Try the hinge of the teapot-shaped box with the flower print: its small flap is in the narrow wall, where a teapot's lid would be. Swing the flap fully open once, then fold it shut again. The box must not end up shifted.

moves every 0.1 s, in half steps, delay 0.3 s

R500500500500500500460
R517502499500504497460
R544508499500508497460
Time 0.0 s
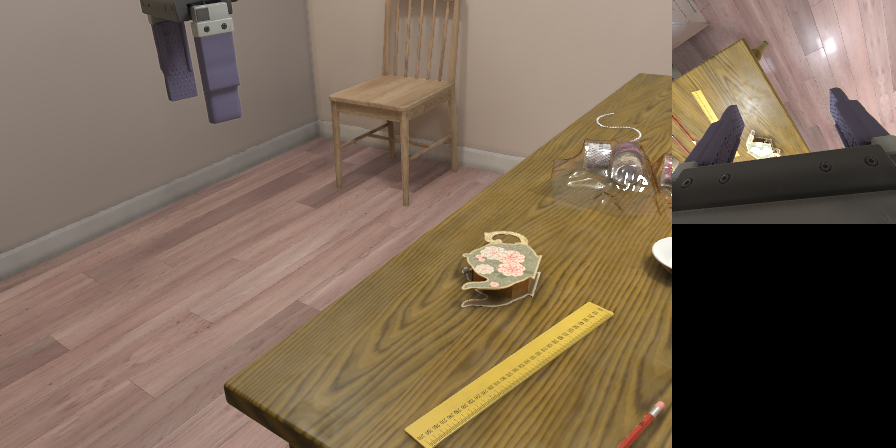C528 R463540387500600500446500584094e392436384

R580516499501516494500
R608524500501520492460
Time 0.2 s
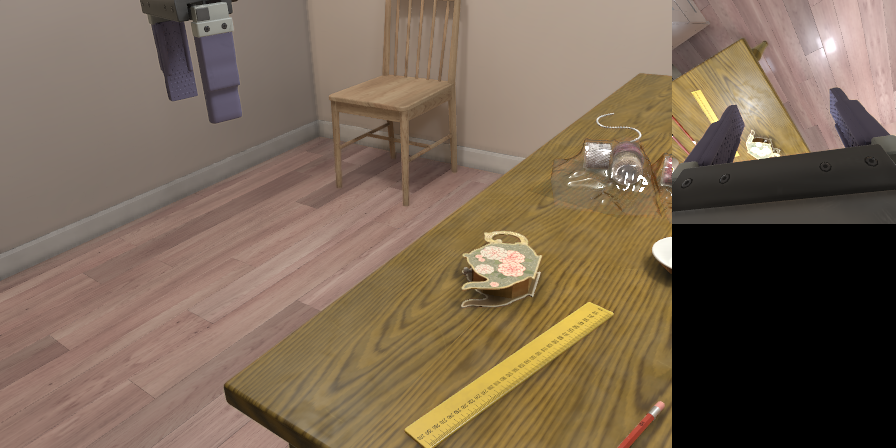C528 R464541387500600500446500584094e393436384

R624530501502524489469
R630536499503526488500
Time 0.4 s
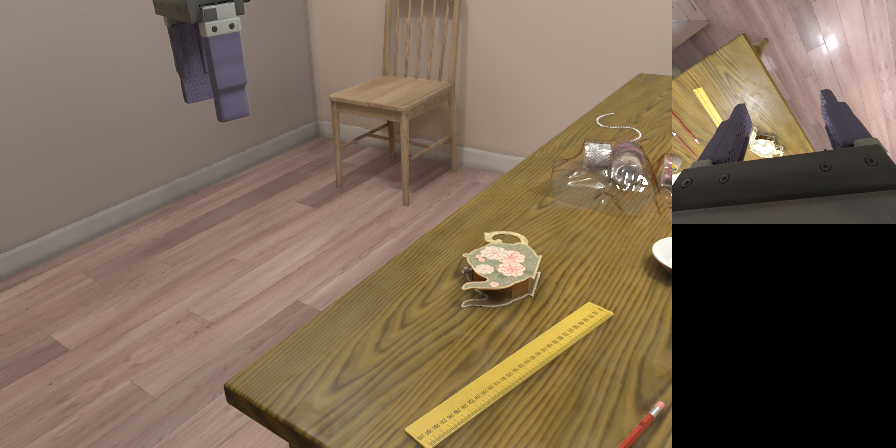C528 R470542387501600500449500586055e397439385

R630542499503526488500
R627548499502526486500
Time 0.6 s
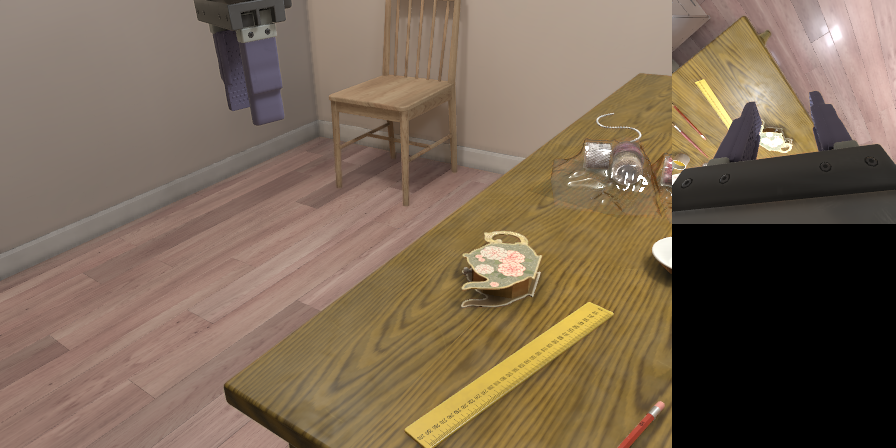C528 R481544387504600500456501590054e405445385

R623556500503526488500
R618564500505526486500
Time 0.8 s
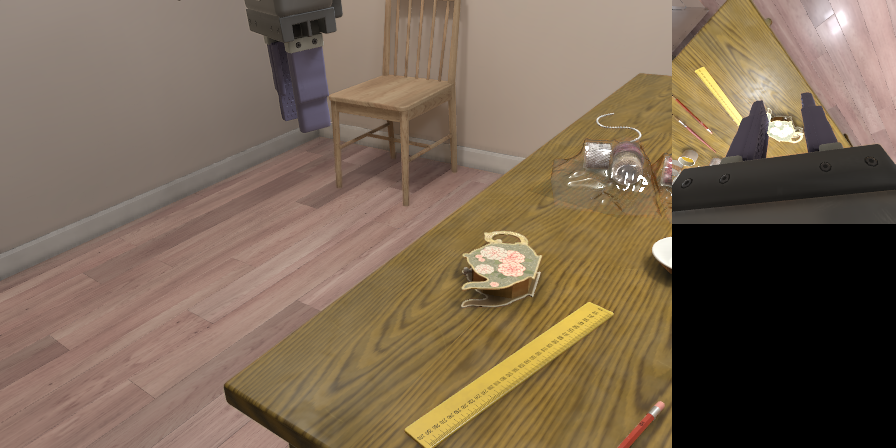C528 R493548387507600501464502593023e412453386

R610578499505524486500
R598590501505524486500
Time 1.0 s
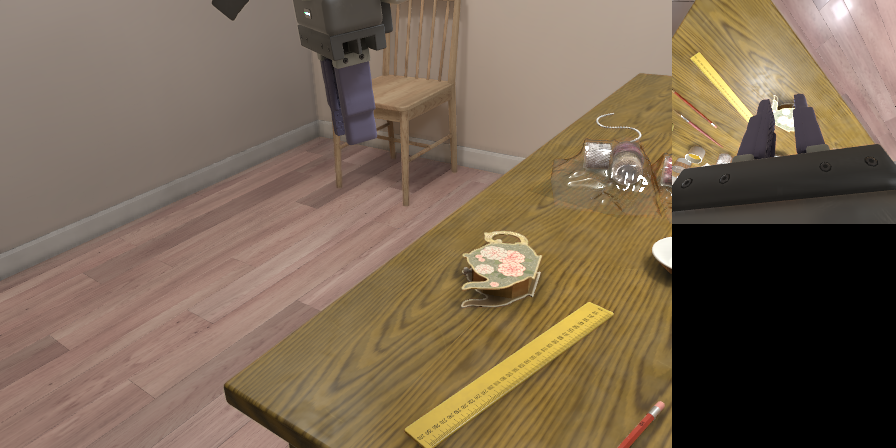C528 R507554387511599501473502596024e420462386

R578590501505522486500
R556578500504518489500
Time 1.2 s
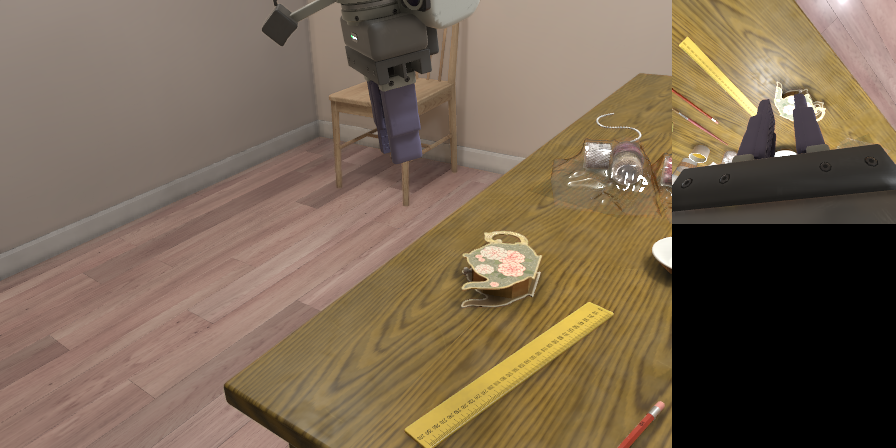C528 R514559387514599501479502598024e426473386

R531552501504512492500
R514526502
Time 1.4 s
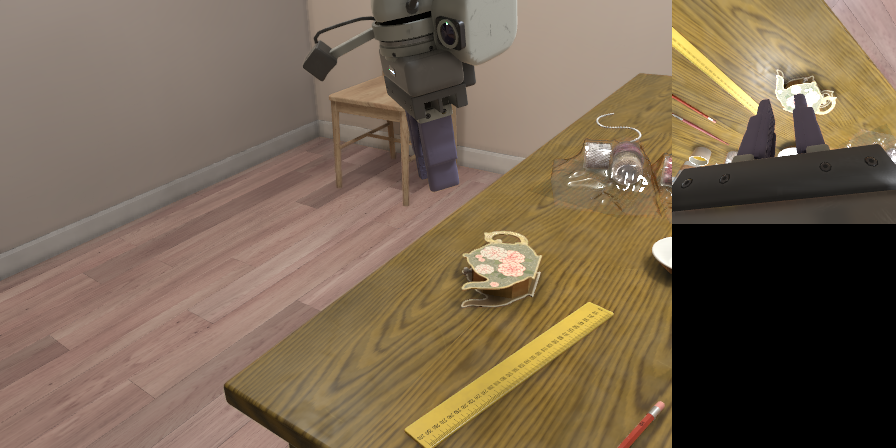C528 R522568387517599502486501599024e431485386

R504508499500502497500
hold
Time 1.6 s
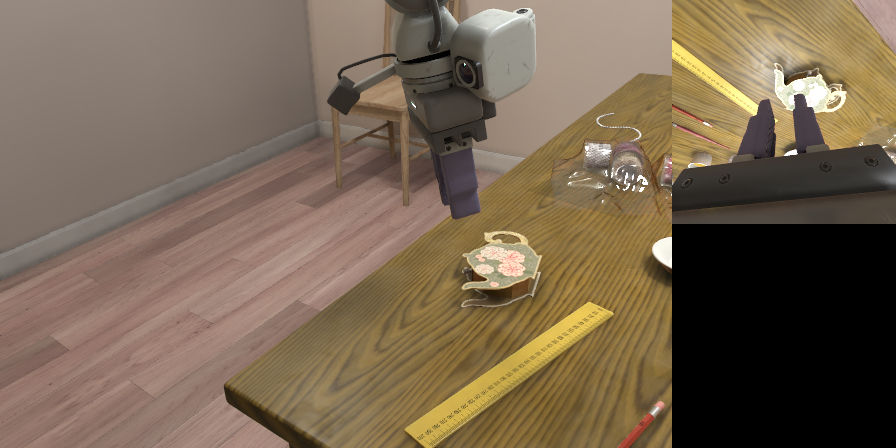C528 R526574387519598502491500600024e433492386

hold
R500502500
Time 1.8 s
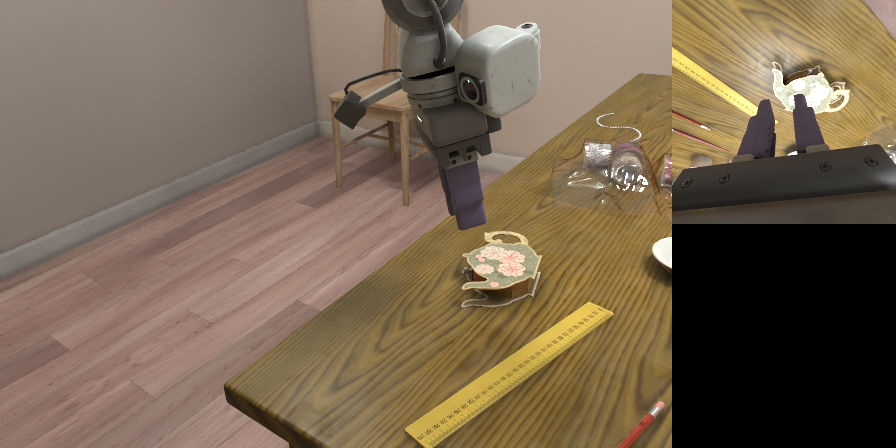C528 R526575387520598502491500600024e433493386

R499518498
R499540498
R499556496
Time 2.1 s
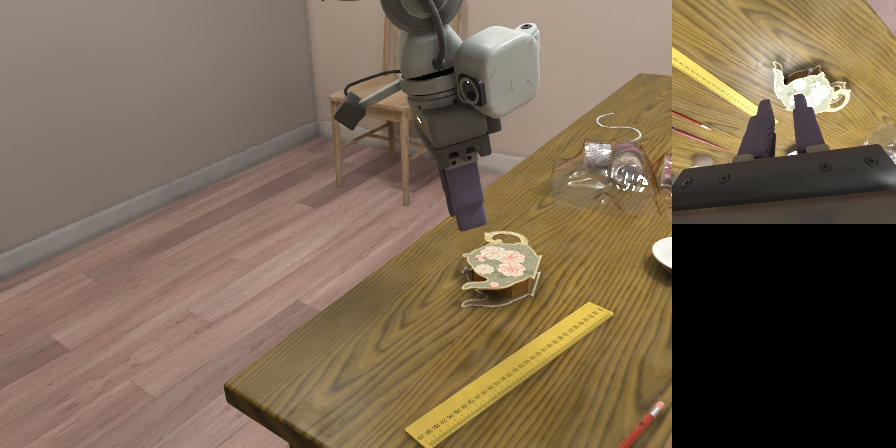C528 R526575387521598502492500600024e433493386

R499560496
R498558494
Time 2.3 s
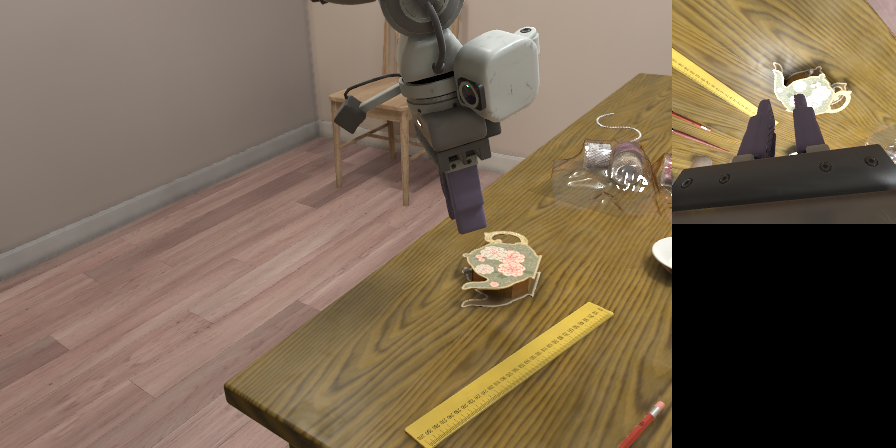C528 R526578387521598502492500600024e433495385

R499556496
R500554497
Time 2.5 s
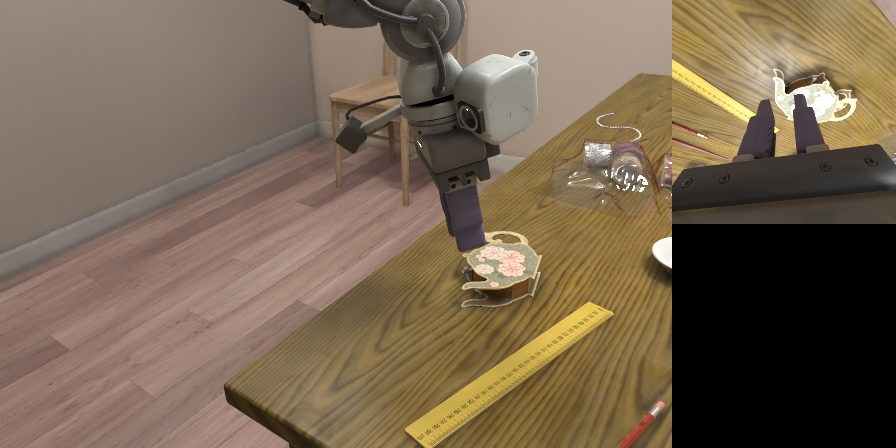C528 R526584387520598502492500600024e434498385

R499550498
R500538500
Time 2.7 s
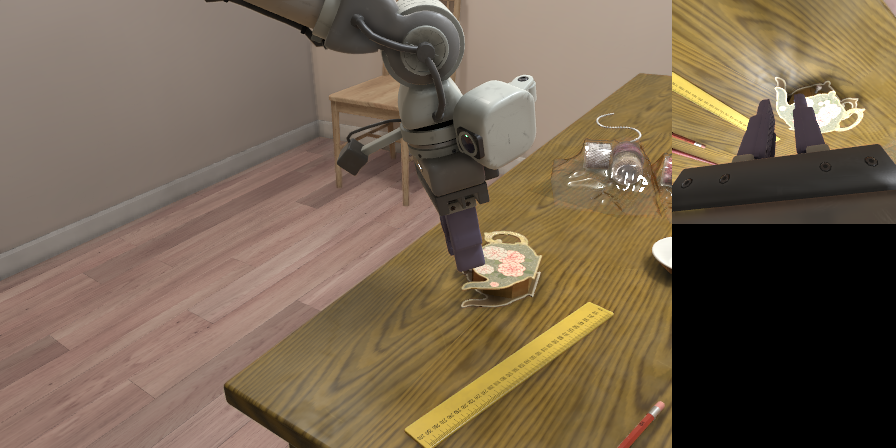C528 R526589386520598502492500600024e435502385

R500524500
R500512500
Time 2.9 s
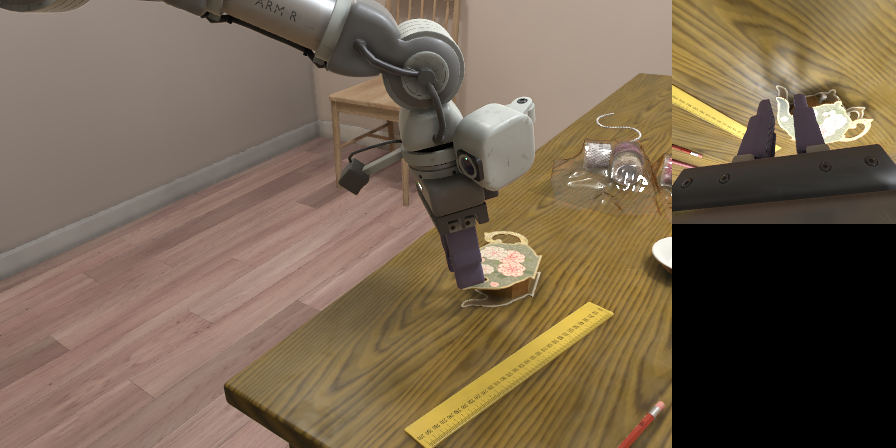C528 R526594386520598502492500600024e435506385

hold
hold
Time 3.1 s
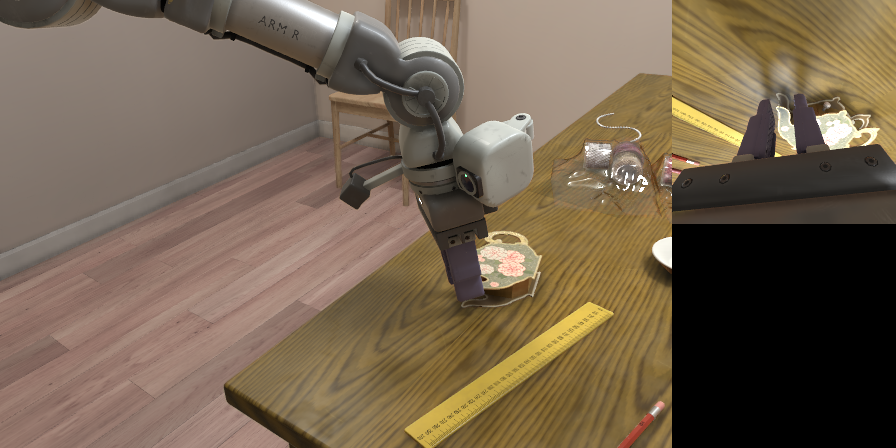C528 R526597386520598502492500600024e435508384

R500500500500500500485
hold
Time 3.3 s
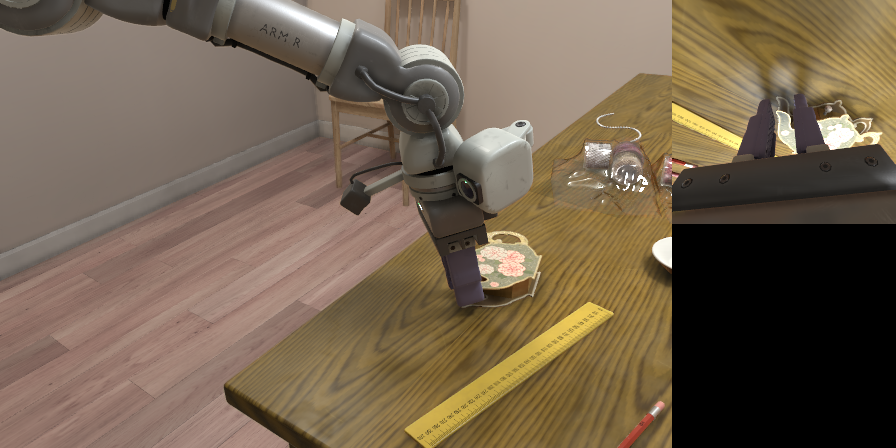C528 R526597386521598502492500600024e435508384

hold
hold
hold
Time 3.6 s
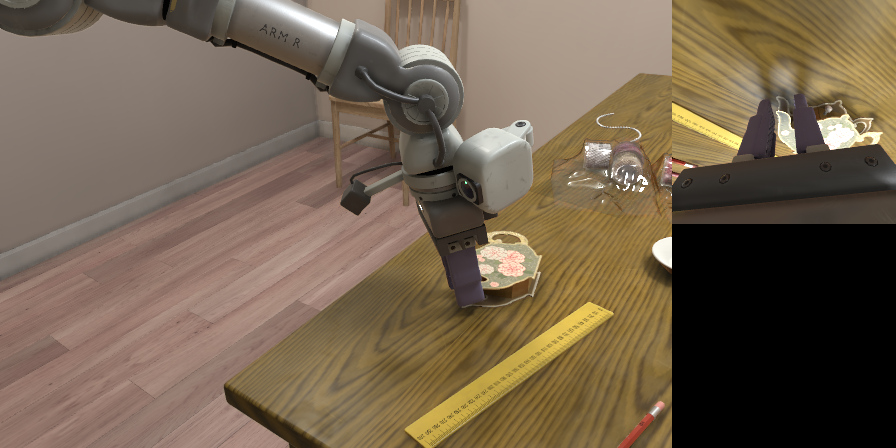C528 R526597386521598502492500600024e435509384

hold
hold
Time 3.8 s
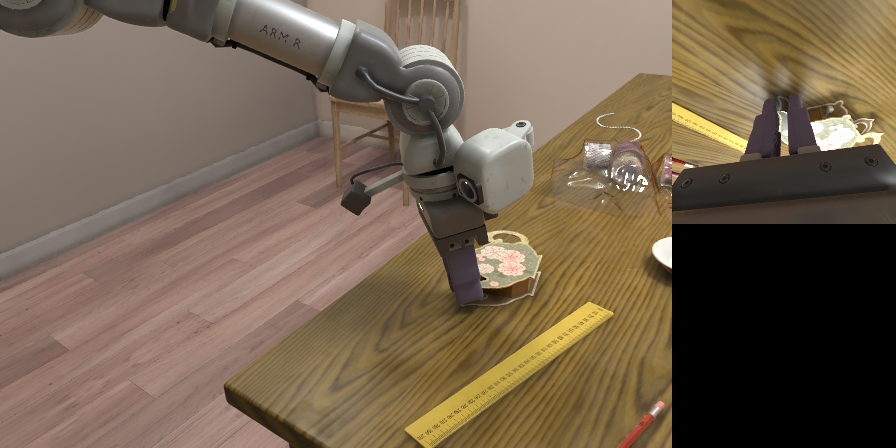C528 R526597386521598502492500600013e435509384

R498498501500500500496
hold
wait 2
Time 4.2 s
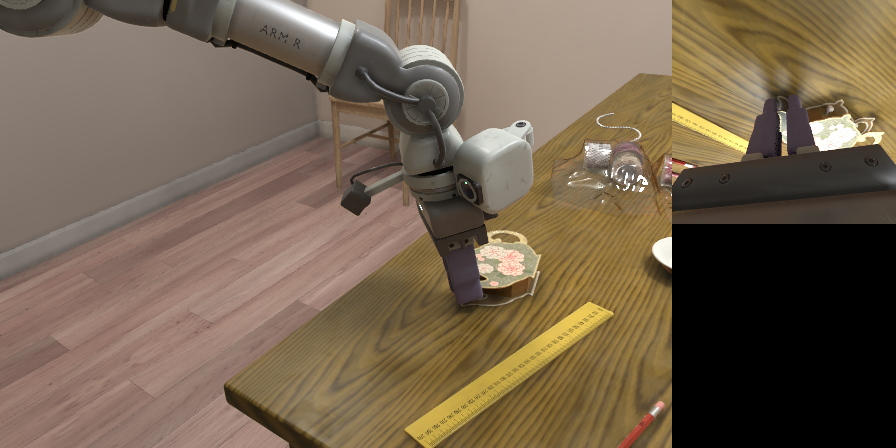C528 R526597386521598502492500600012e435509384

R500494497
R499492498
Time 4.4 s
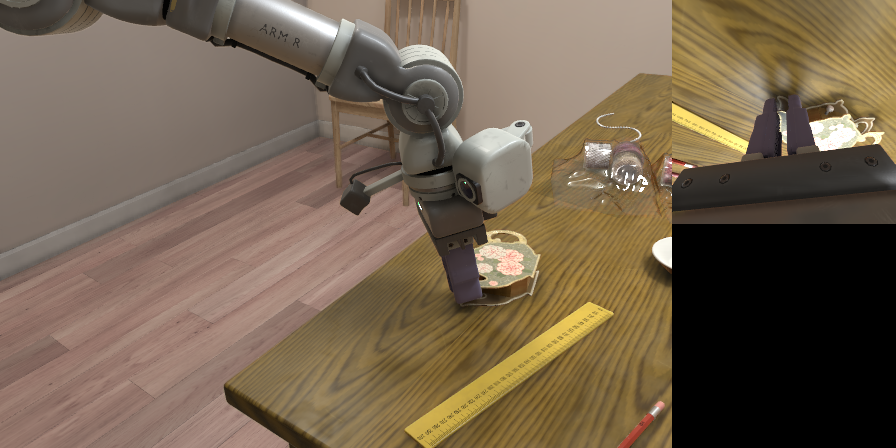C528 R526597386521598502492500600012e435508385

R498490497500492500500
R496492495500484500500
R494494489500472500500
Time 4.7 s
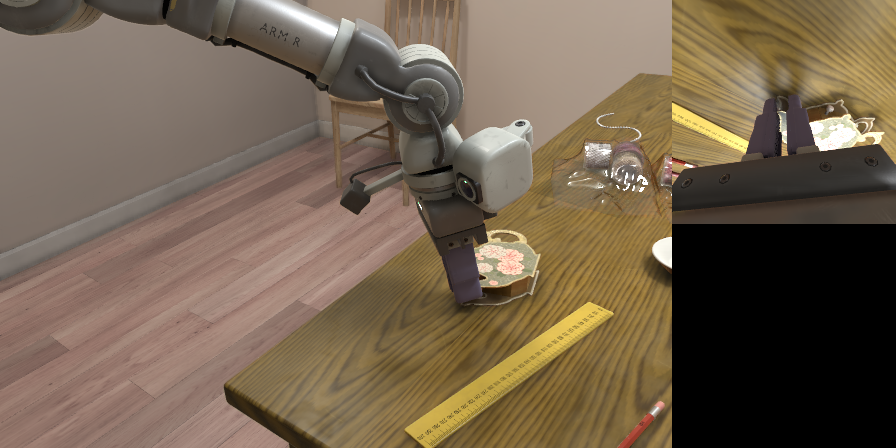C528 R526596386521598502491500600012e435508384

R493498488500464500500
R492500486502458499500
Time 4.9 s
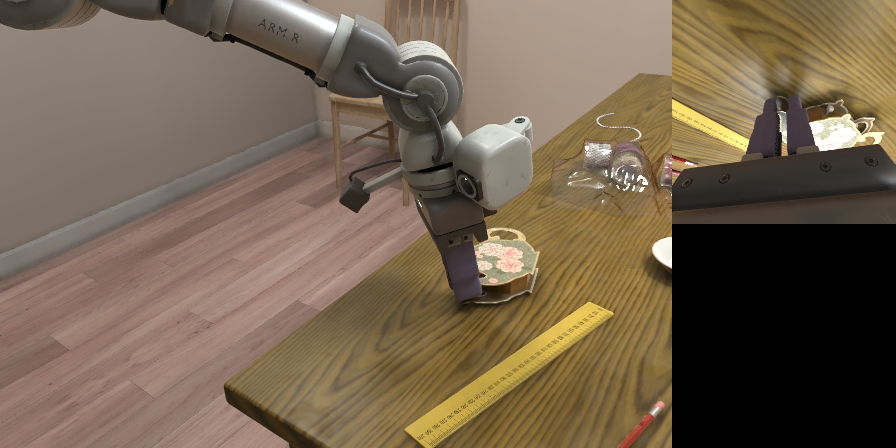C528 R526596385520598503485500599012e435507384

R493500488502456499500
R493500488502456499500
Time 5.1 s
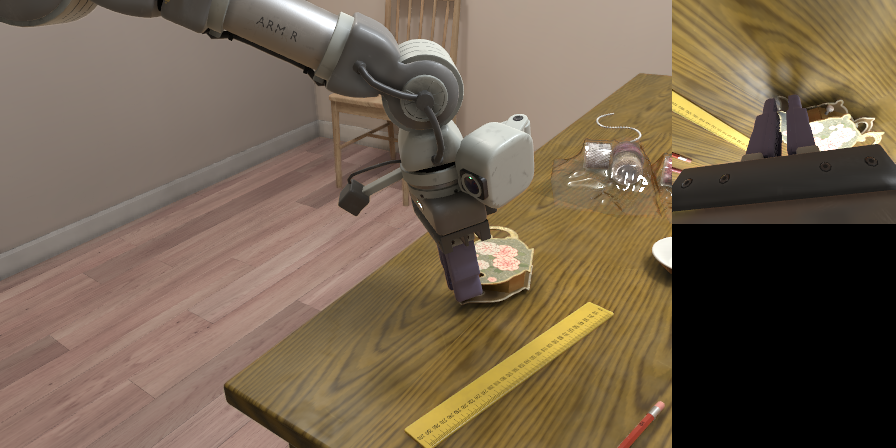C528 R525596384520598505473500596012e435506382

R496500491500458500500
R495502494500466500500
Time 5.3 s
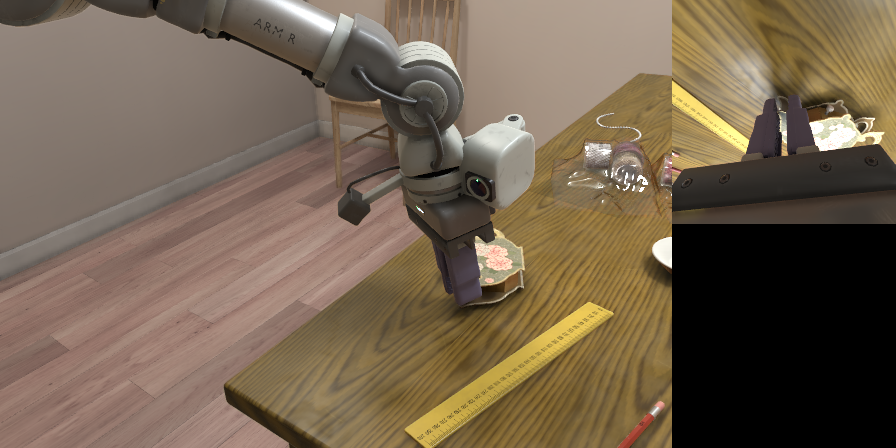C528 R524596383519598508463500593012e435505379

R496504495500476500500
R497504500
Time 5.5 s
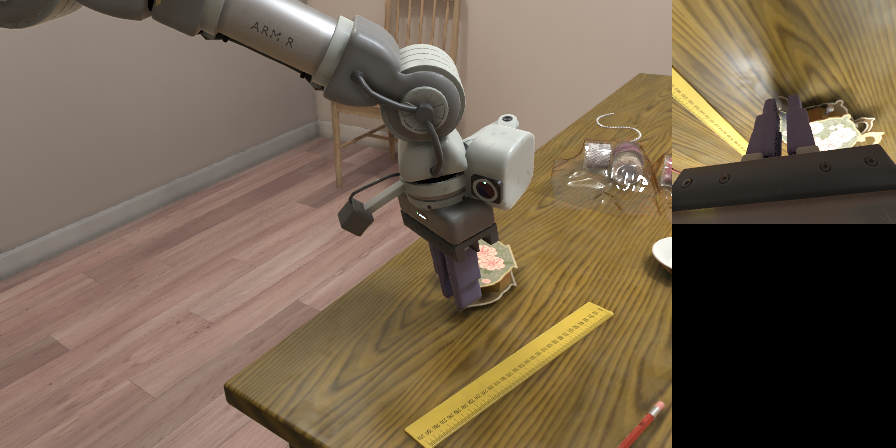C528 R524596382518598510451500587012e435506377

R499506498
hold
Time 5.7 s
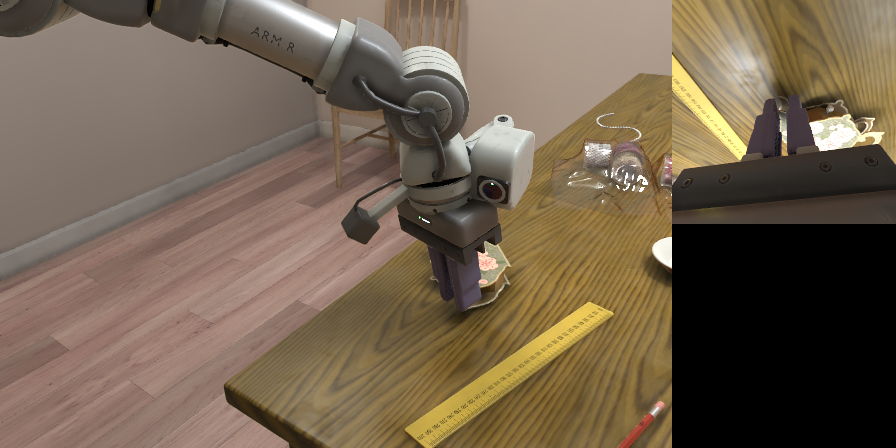C528 R524596382517598512442500582012e435506376

R500502500
hold
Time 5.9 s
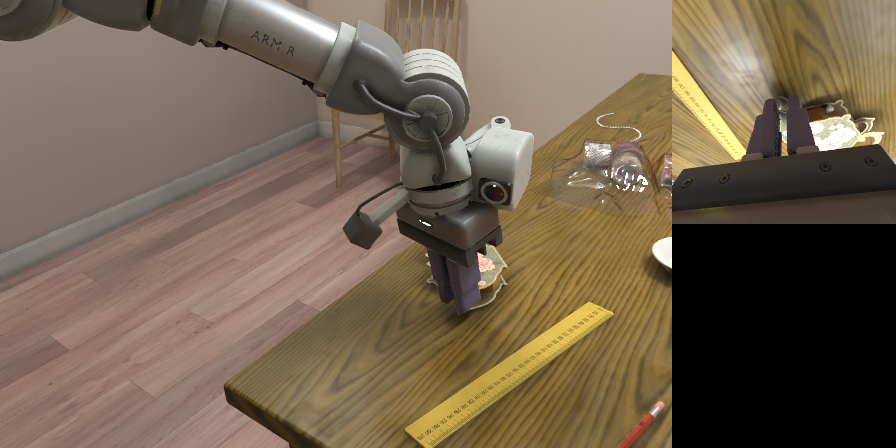C528 R524597382517598512442500581012e435507376

hold
hold
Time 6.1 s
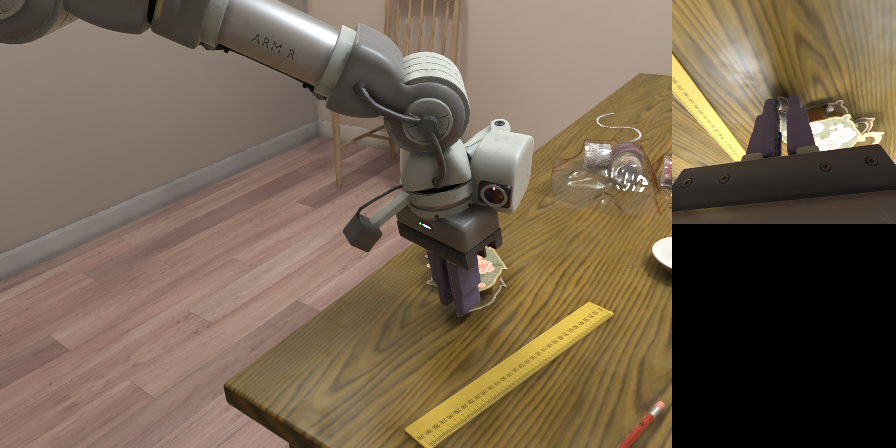C528 R524597382517598512442500581012e435507376

R500500500500498500511
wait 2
R499498498
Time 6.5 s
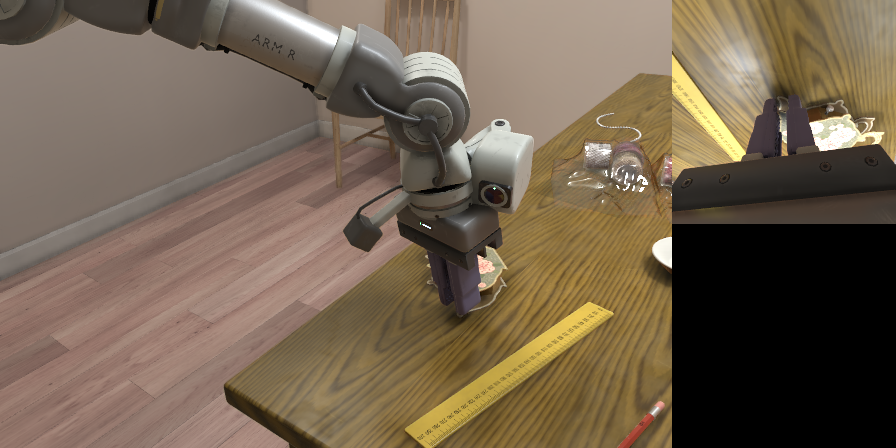C528 R524597382517598512442500581012e435508376

hold
hold
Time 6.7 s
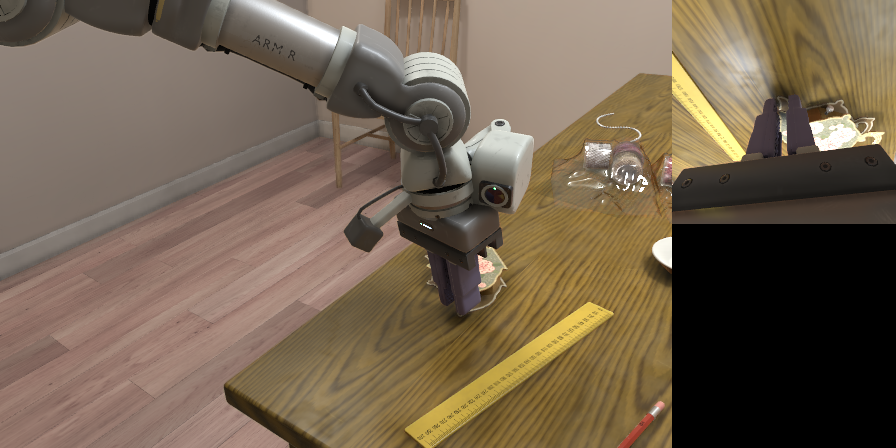C528 R524597382517598512441500581023e435508376

hold
R498498501
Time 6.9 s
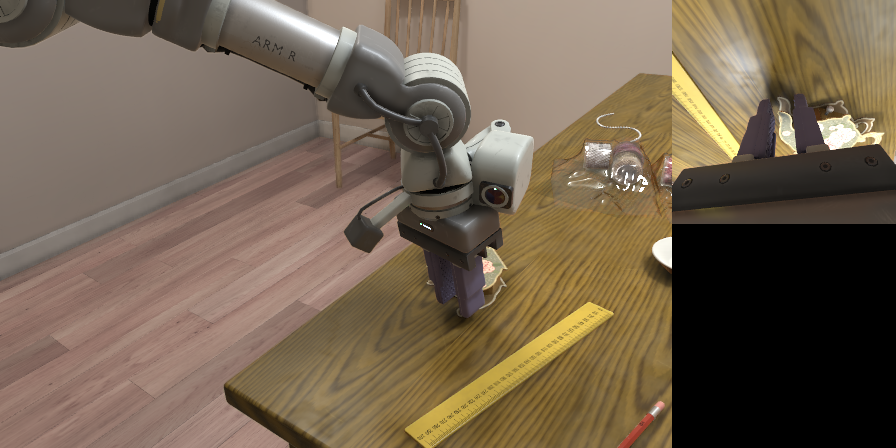C528 R524597382517598512441500581023e435508376

R498492501
R497476500
R496458501
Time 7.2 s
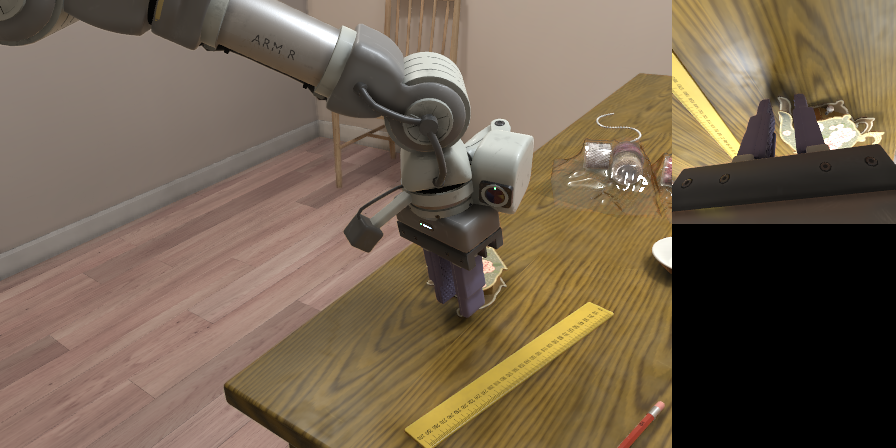C528 R524597382517598512441500581023e435507376

R490442507
R483434518500498497500
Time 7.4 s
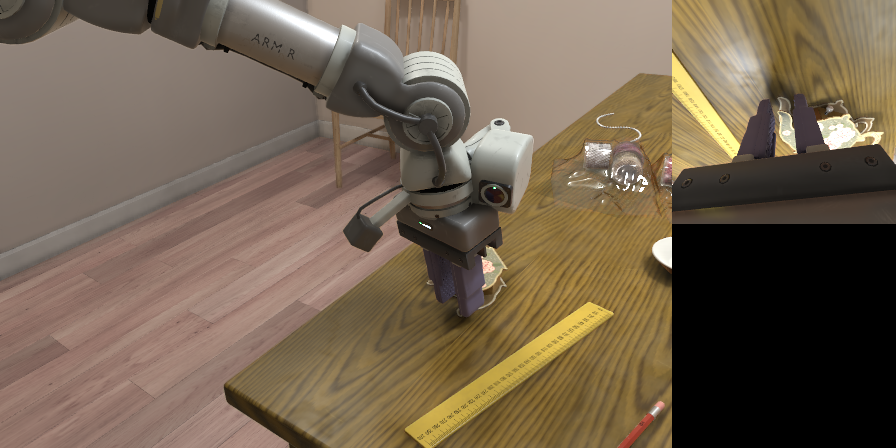C528 R524596382517598512441500581023e435506376

R479432529499496496500
R474436535499494496500
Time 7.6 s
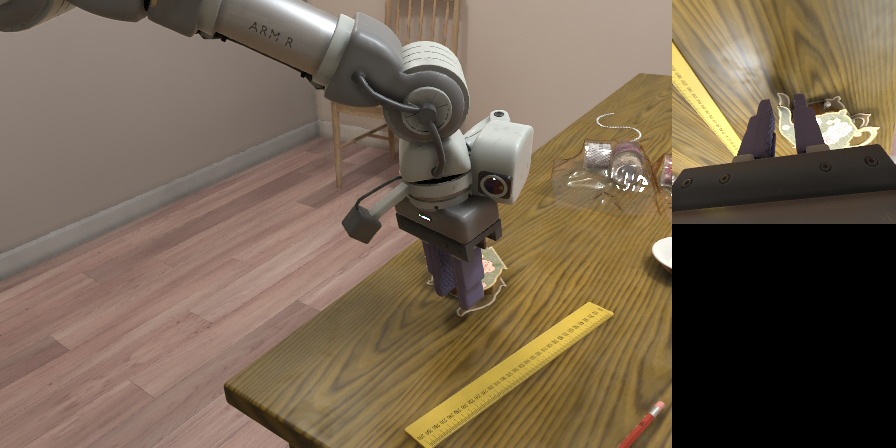C528 R523591382517598512441500581023e435501376

R472450539498496497500
R473466538498496497500
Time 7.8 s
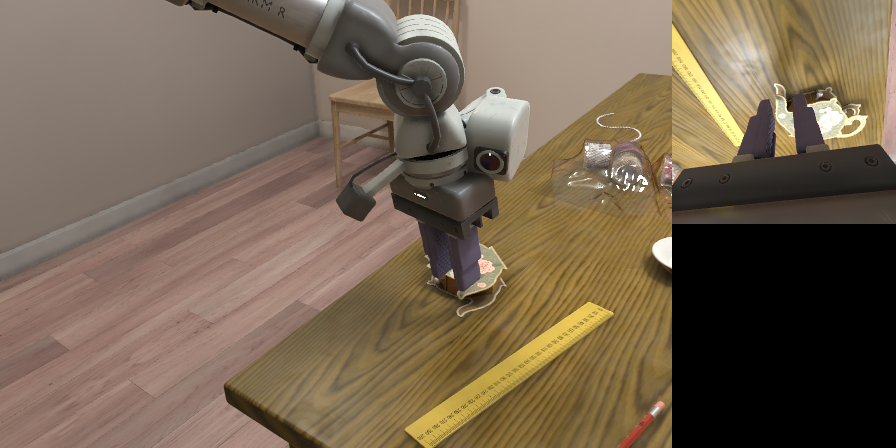C528 R521585384519597512441501580023e433492377

R481482525
R491492512
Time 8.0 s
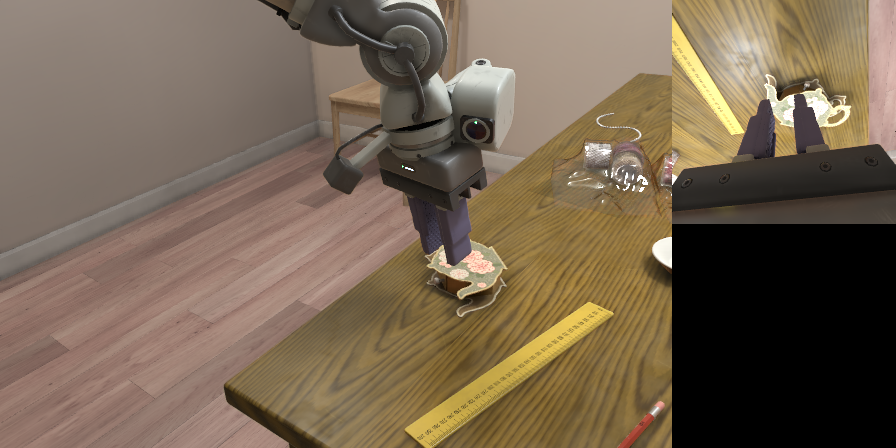C528 R519581387520597512439502580023e431485378

hold
hold
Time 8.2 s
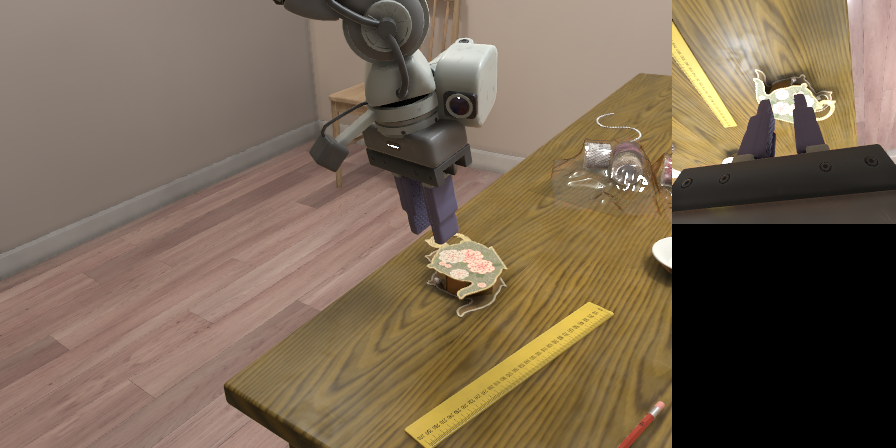C528 R517578390521597512439504579023e430481380

R498520501501500502492
R498540501
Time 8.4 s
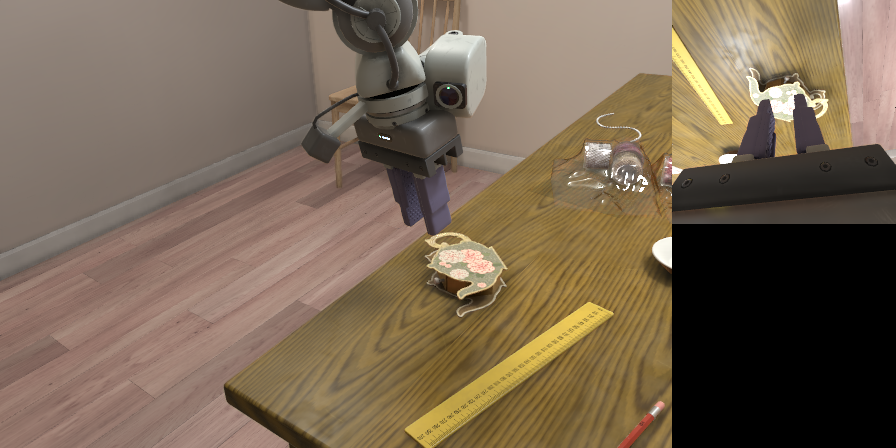C528 R516577391521597512438504579023e430481380

R497556500
R497556500
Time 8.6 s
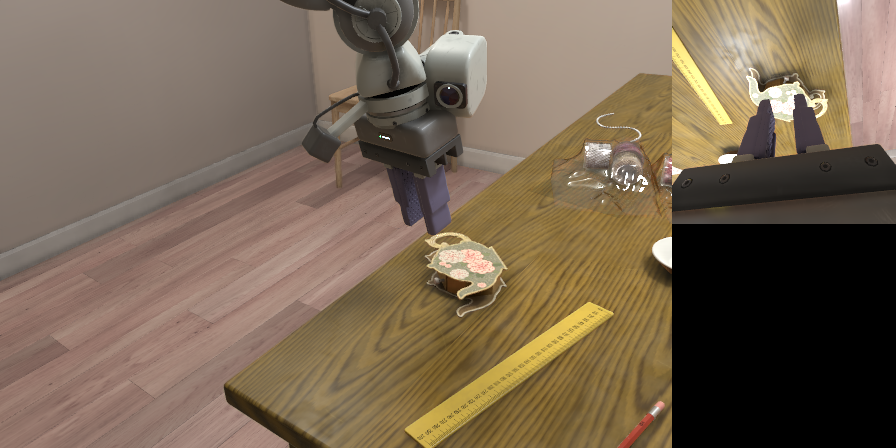C528 R516579391520597512438503579023e430481380

R497556500499498498500
R498554501
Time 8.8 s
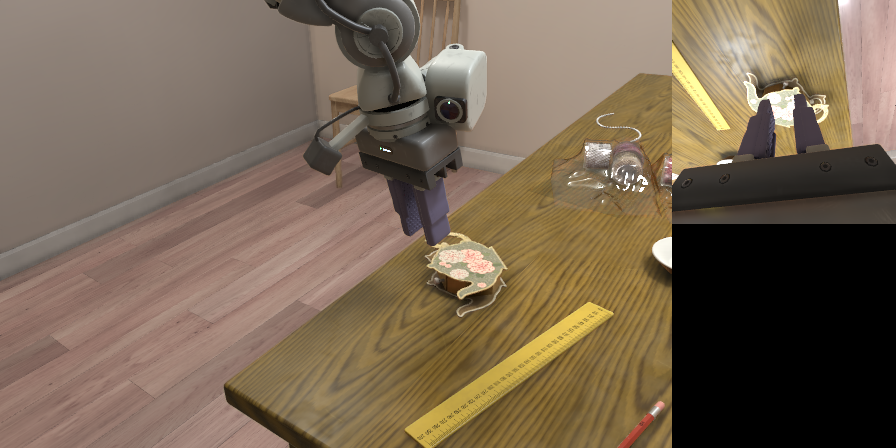C528 R516584391520597512438503579015e431484380

R498550501
R500544500
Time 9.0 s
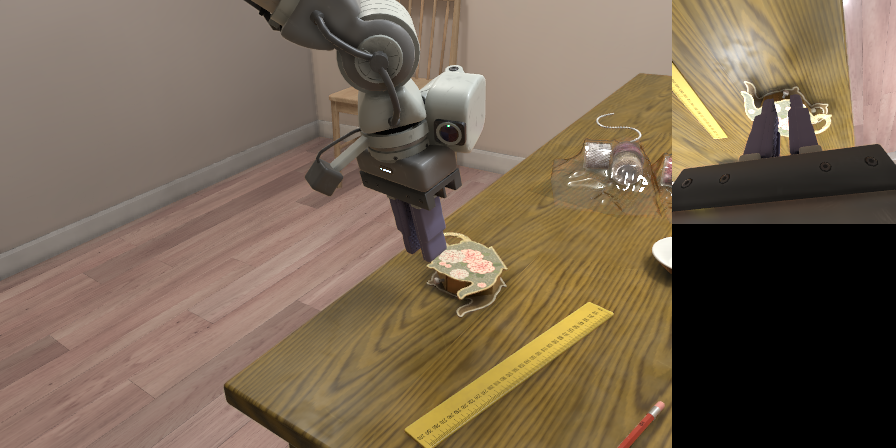C528 R516588391520597512438503579015e432488380

R500534500
R501524502
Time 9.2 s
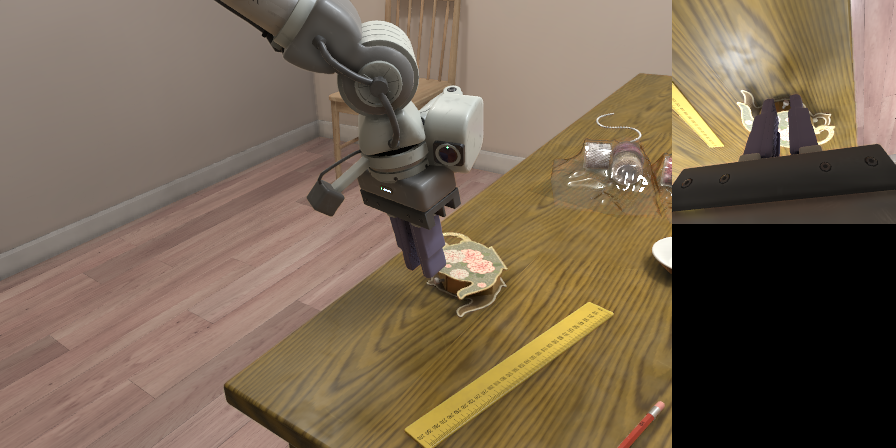C528 R516594391520597512438503578015e433491380

R504512505
R506506505
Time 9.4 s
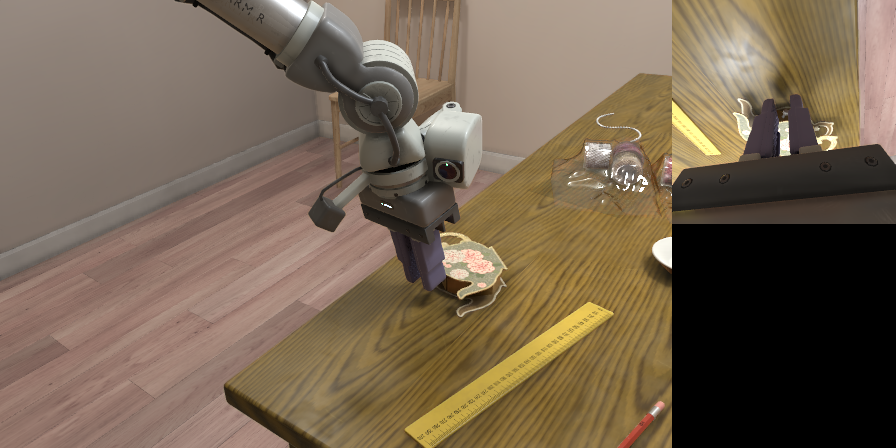C528 R516597391520597512438503578015e433494380

R505502504
hold
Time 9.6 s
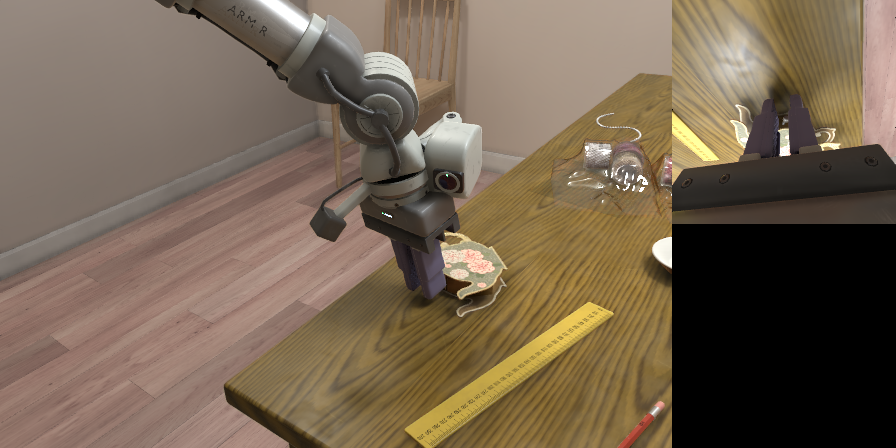C528 R516598392520597512438503578015e434495380

hold
hold
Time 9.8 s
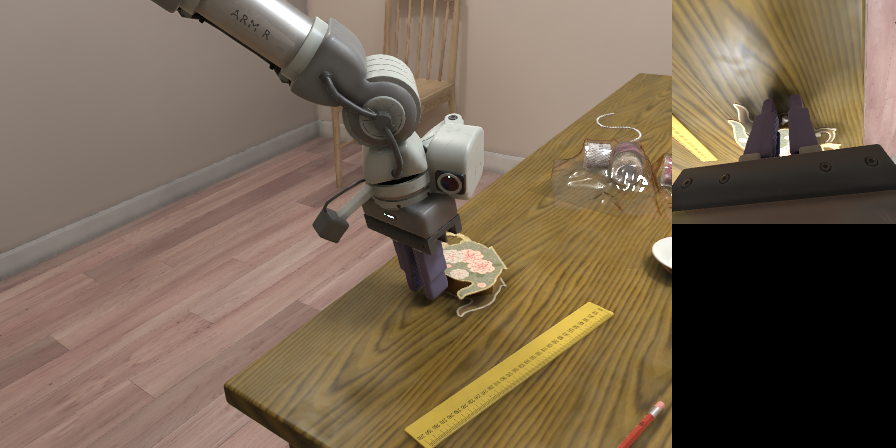C528 R517599392520597512438504578015e434496381

hold
R500500500500500500484
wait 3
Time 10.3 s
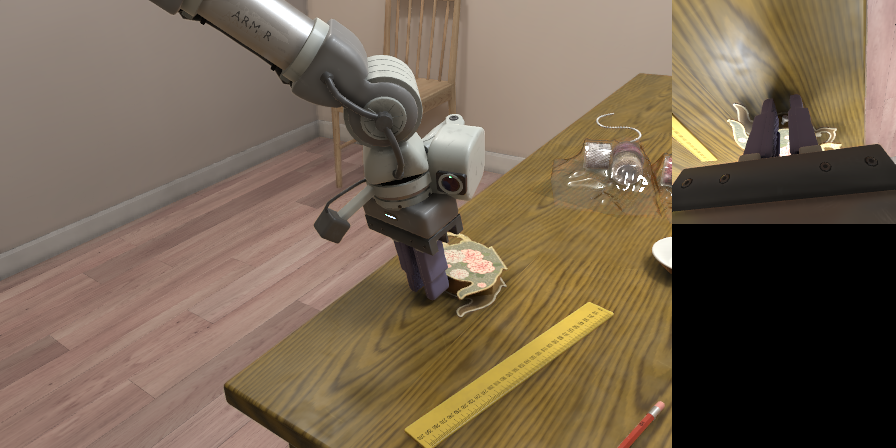C528 R517599392520597512438504578015e434496381

hold
hold
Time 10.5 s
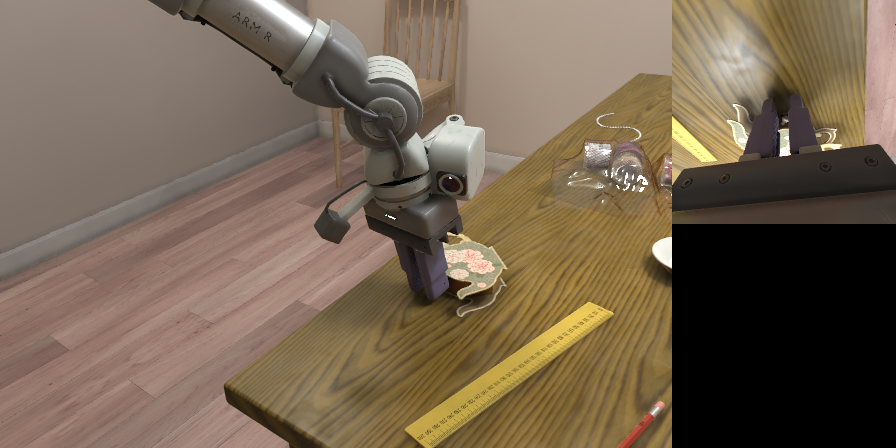C528 R517599392520597512438504578007e434496381

hold
hold
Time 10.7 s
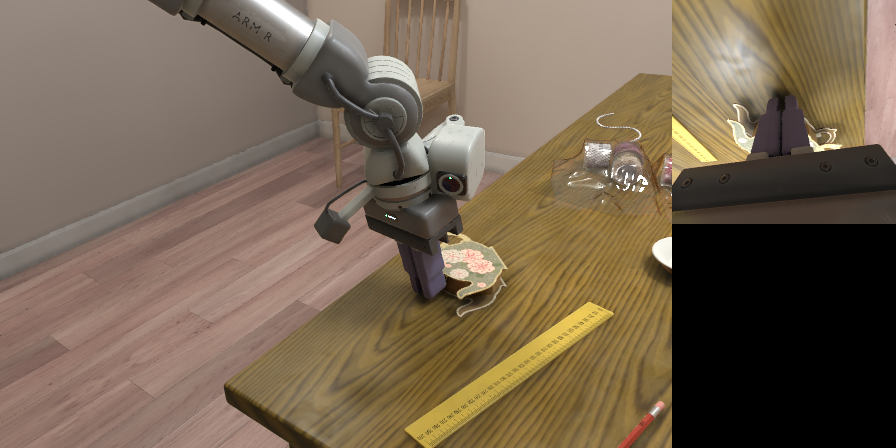C528 R517599392520597512438504578006e434496381

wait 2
R498500501503506500500
R496500501504514502500
R491500504507524502500
R486502505507534502500
R486502508507540502500
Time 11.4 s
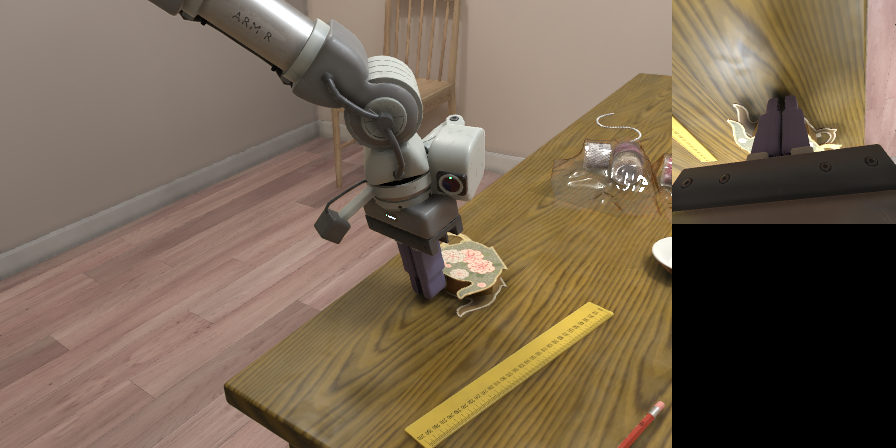C528 R517599392520597512441502580006e434496381

R484500509505542504500
R486500511505542504500
